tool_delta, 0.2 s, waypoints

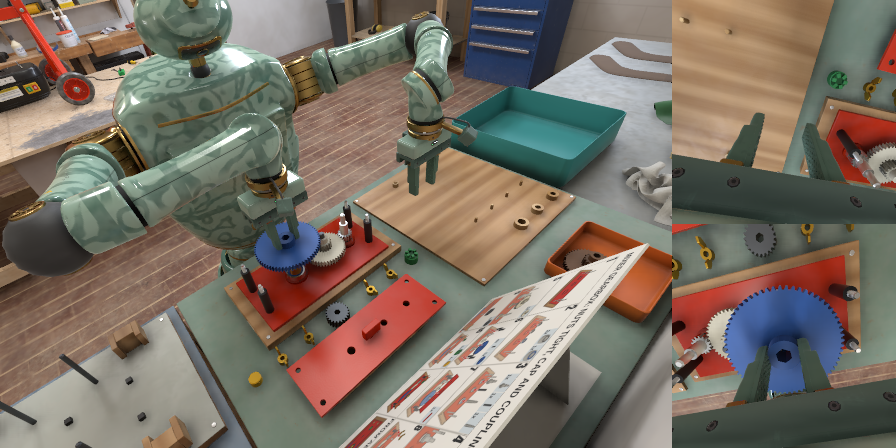R -154 452 483, 0 100 0, -77 0 -64, 30. L 132 453 615, 0 100 0, -77 0 -63, 44. Base. Camera 585, -8 66 74, 99 12 0

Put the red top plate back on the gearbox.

R500500521500500500490 L500500500500500500500 B500500500
